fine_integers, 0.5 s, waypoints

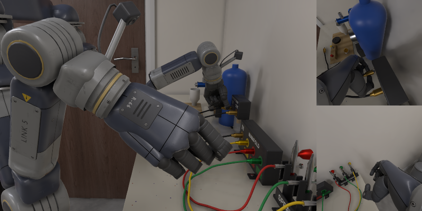R 483 -351 1021, 52 48 -71, 68 -73 0, 16, tips 17 25 106, 17 69 107, 6 43 74, -10 40 66, -21 40 59. L 658 209 893, 38 -27 -88, 3 -95 31, 4, tips 17 -34 105, 18 -62 108, 7 -45 62, -11 -43 55, -22 -42 50. Base. Camera 434 -664 1179, -3 96 -29, 100 4 0
48297,-35124,102059,-24807,-9778,-10274,1642,1727,2474,10603,1707,6903,10745,621,4329,7409,-1029,4006,6639,-2114,3956,5905,65805,20910,89314,27850,1220,5453,413,1666,-3436,10545,1809,-6182,10810,651,-4515,6230,-1050,-4322,5525,-2206,-4163,5036,0,0,0

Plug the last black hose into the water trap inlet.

48255,-35089,102085,-24849,-9727,-10299,1682,1709,2474,10585,1713,6920,10740,616,4373,7356,-1040,4043,6564,-2152,3958,5863,64450,21097,89197,26600,2173,10512,804,1669,-3173,10490,1768,-6394,10678,651,-4466,6530,-1050,-4172,5775,-2156,-4013,5236,-25,32,5
